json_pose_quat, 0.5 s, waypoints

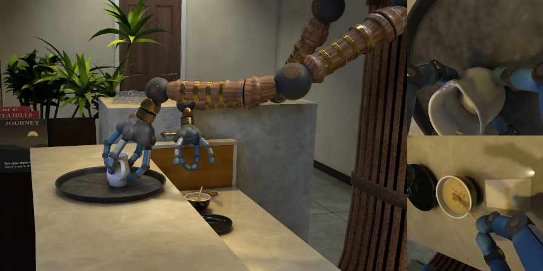R 568 -448 159, 4 50 -87, -76 -55 -35, 104, tips 0 -108 178, 15 0 179, 0 15 179, -103 0 179. L 936 -39 281, 42 -13 -90, -62 -76 -18, 66, tips 0 44 178, 42 -1 178, 0 -42 179, -46 -2 178. Camera 1177 1543 721, -31 -93 -20, -95 31 2
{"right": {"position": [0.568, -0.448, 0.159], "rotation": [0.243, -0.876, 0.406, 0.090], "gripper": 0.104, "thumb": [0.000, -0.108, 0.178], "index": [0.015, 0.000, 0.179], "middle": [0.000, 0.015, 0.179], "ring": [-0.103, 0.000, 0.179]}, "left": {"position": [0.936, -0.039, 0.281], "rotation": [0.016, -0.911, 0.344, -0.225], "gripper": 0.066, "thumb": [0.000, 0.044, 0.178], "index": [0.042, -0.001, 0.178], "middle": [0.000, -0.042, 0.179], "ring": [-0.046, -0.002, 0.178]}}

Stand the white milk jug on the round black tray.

{"right": {"rotation": [0.242, -0.877, 0.406, 0.087], "gripper": 0.103}, "left": {"position": [0.935, -0.040, 0.280], "rotation": [0.016, -0.911, 0.344, -0.226], "gripper": 0.051, "thumb": [0.000, 0.027, 0.172], "index": [0.014, -0.007, 0.166], "middle": [0.003, -0.012, 0.167], "ring": [-0.015, 0.000, 0.164]}}
